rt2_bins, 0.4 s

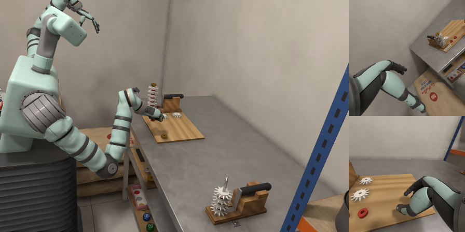R 575 -63 72, 37 50 -78, 81 -59 1, 15, tips 13 20 104, 13 59 105, 5 36 62. L 330 454 374, 0 0 -100, -100 0 0, 81, tips 13 10 103, 18 -89 104, 3 -89 105. Base. Camera 175 -1086 619, 39 82 -43, 92 -38 11

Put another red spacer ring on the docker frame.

0 131 179 121 127 129 143 205 128 128 128 128 128 128 128 128 128 128 128 128 128 128 128 0 128 128 128 128 128 128 128 128 128 128 128 128
